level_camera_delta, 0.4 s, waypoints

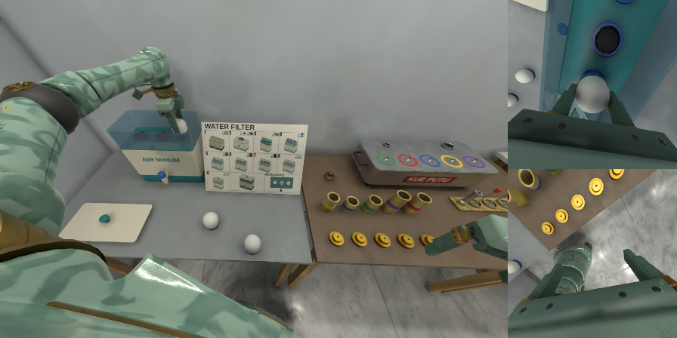R 421 368 86, 0 100 0, 91 0 -41, 110. L -289 373 562, 1 100 1, -4 -1 100, 56. Base. Head 24 48. Camera 638, 0 74 67, 100 0 0

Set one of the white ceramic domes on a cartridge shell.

R500500500 L502517501501504501490 B500500500
